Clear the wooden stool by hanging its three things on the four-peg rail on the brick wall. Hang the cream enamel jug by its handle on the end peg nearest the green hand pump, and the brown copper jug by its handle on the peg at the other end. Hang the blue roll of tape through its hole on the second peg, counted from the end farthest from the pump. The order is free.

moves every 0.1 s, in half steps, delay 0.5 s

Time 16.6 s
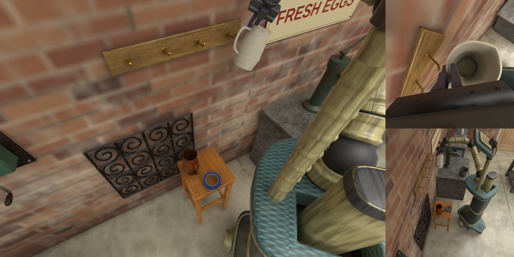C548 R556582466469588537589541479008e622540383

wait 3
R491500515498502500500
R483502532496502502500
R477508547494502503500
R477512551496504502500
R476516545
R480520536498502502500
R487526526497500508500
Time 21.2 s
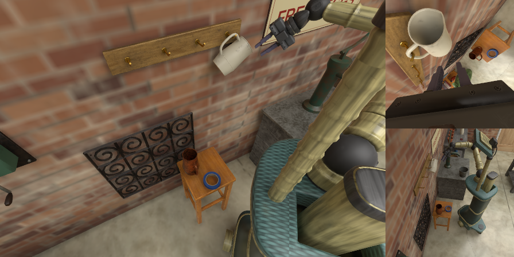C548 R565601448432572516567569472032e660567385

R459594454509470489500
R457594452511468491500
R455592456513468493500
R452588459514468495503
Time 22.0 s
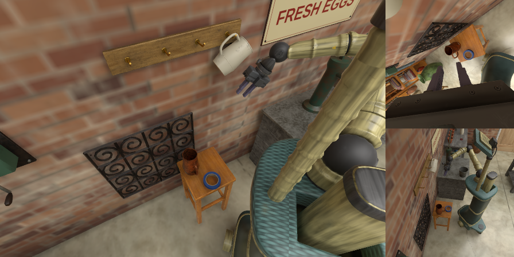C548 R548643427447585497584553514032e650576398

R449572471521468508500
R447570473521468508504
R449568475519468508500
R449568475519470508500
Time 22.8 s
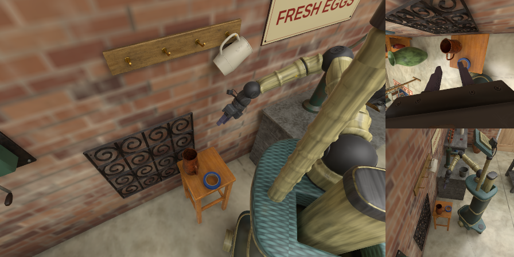C548 R525678413446584494561544565039e628593414

R449568473521468510500
R447568473521470510500
R449570473519470508500
R451570473521468508504
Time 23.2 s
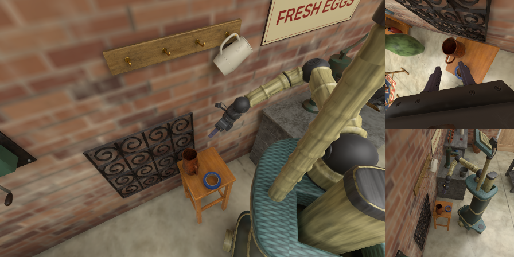C548 R513694408443582493541536584042e616607419

R451566475521470508500
R455560476517472508500
R466546481513478507500
R476532486508486503500
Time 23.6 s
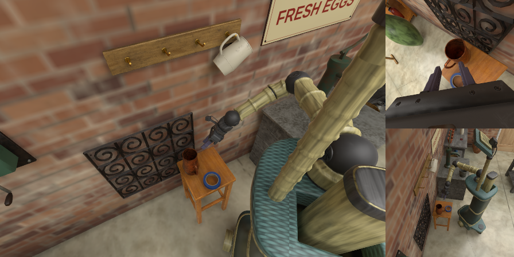C548 R502709402439579491517524595042e605621420

R489514493504494502500
R498502498
hold
hold
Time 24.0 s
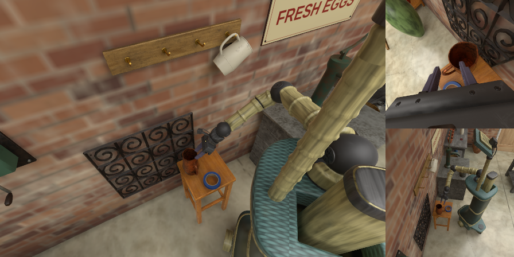C548 R491723397437577487494511599046e591631418

R492514499
R484530498502502500500
R479536496
R480534498
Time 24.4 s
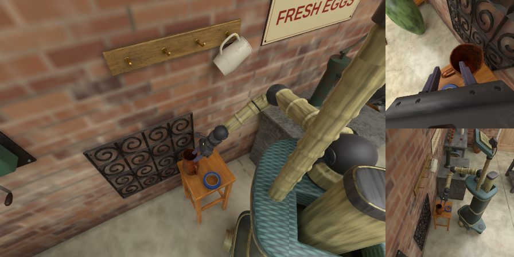C548 R489726396437577487489508599046e587634417

R479534496
R479534494
R479530496
R484526498
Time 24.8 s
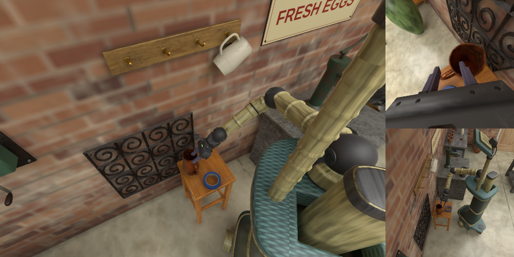C548 R487730396437577488490508599046e586637416

R492516497
hold
hold
R500498500500500500460
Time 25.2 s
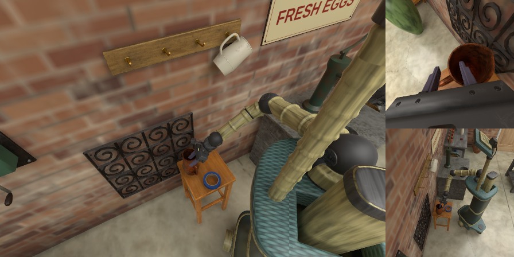C548 R482738395437577488490507599046e580643413

R500500500500500500460
R500500500500500500462
hold
hold
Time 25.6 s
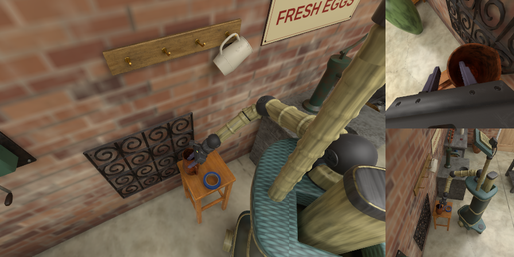C548 R481741394437577488490507599046e577646411

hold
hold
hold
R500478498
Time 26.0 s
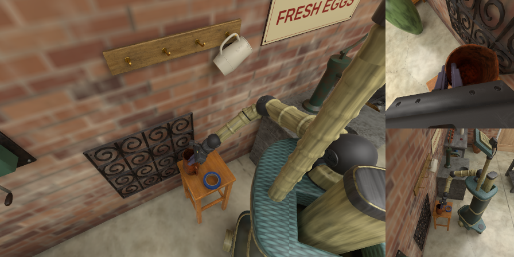C548 R481740395437577488490507599010e577646412

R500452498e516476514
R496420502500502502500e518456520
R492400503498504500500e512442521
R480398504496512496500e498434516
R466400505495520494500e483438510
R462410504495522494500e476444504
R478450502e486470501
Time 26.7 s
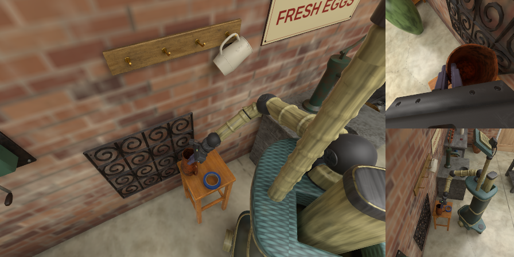C548 R481736394437577488490508599009e578643413

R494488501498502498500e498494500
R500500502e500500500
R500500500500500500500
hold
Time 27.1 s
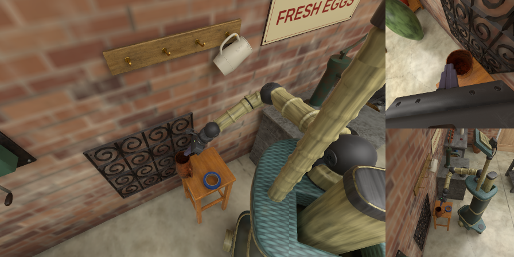C548 R476714395437578492500510600000e579630416

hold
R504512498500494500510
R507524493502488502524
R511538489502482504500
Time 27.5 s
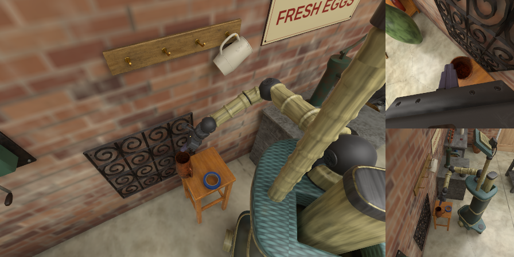C548 R474708396439579494505512599000e577626417

R515550486502476504515
R515552486502474504500
R515550486502476504507
R513540489502482504500
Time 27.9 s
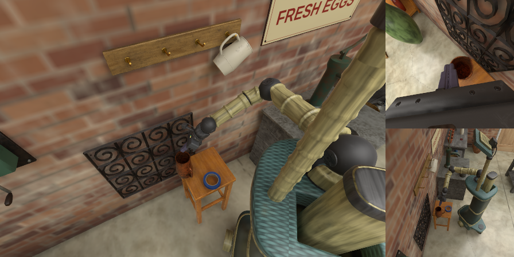C548 R474709396439579493503512599009e576626417

R509528491502486502500
hold
hold
R502500500500500500500
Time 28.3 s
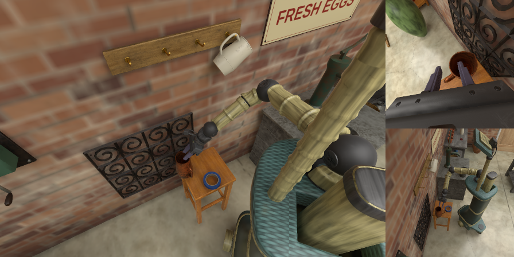C548 R477719393438577484487510599039e573627416

hold
R500502498
R498516496
R496532496500498500500
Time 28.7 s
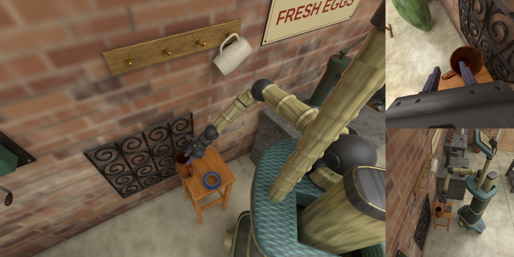C548 R478725391439576479476508597046e568625414

R489538495
R483538494
R483536492
R481532494
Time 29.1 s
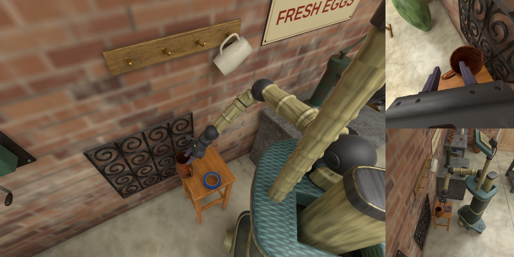C548 R479726391439576479476508597046e568625414

R481530494
R483526494
R492514497
R498504500
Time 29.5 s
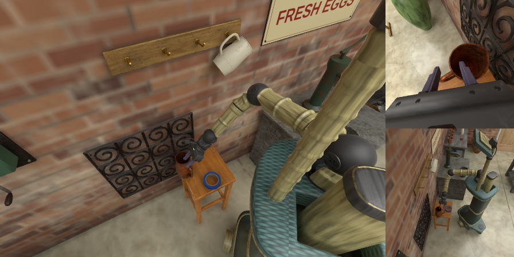C548 R476733390439576478475508597046e563629411

hold
R500500500500500500460
R500500498500500500460
R500498500500500500460
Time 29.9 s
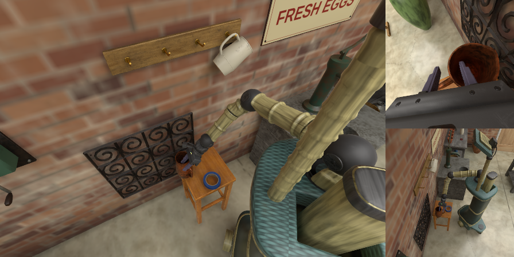C548 R472740389439576478475508597046e556634407

R500498500500500500474
hold
hold
hold
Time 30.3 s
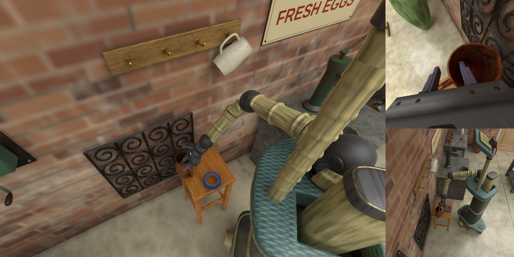C548 R472741389439576478476508597046e555634407

hold
R500478498
R500454500
R496424504500502502500
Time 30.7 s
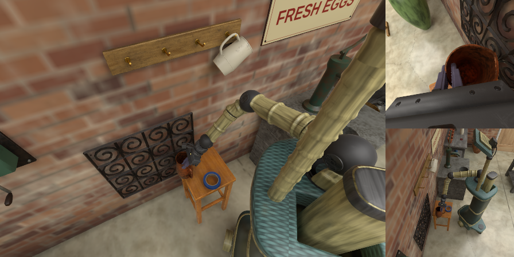C548 R472740389439577479476508597009e555634407

R494402505498506500500
R486390505494514499500
R475392507492522497500
R467396509489530495500
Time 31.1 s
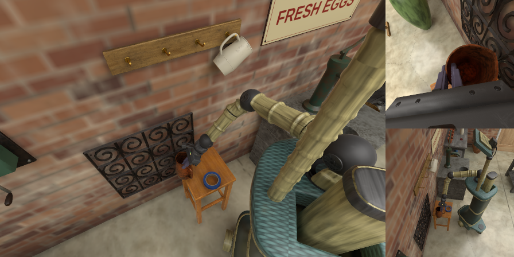C548 R472738388440577478476508597009e556633407

R465398510487534493500
R465400510485534493500
R463400510485534495500
R463400510487534493500
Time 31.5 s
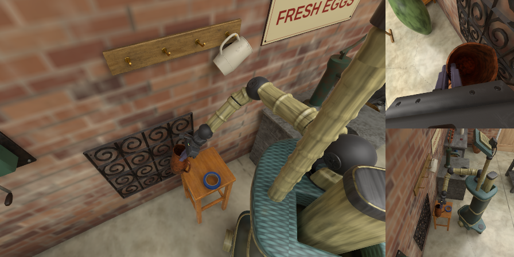C548 R470717389439577481483512598008e561621412

R465400510487534493500
R465398510487534493500
R465400510487534493500e482448482
R465400510487534495500
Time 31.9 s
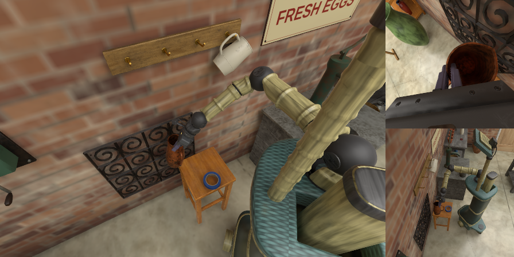C548 R463696391440579488509522597008e563610413

R467402509487534495500
R469400509489534493500
R473404511489534493500
R477404510490536497500
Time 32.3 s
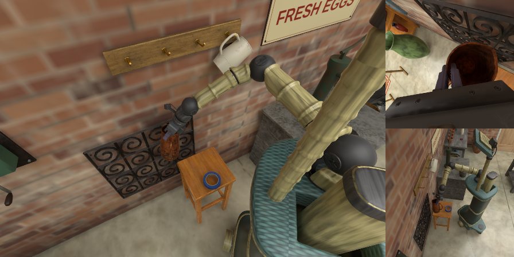C548 R455674394443582495536530588008e559596410

R481406514490536497500
R486404516490536497500
R490406515490536499500
R496410517492536499500
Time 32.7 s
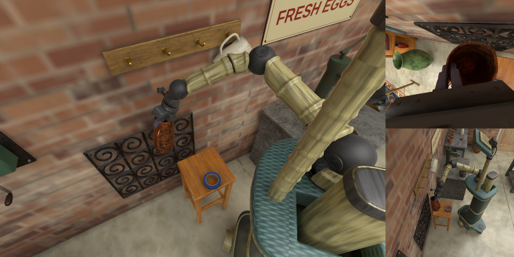C548 R448653396447585501559536573008e555585405

R500412516492536499500
R502414518494538501500
R506414519494538503500
R510416521494538503500
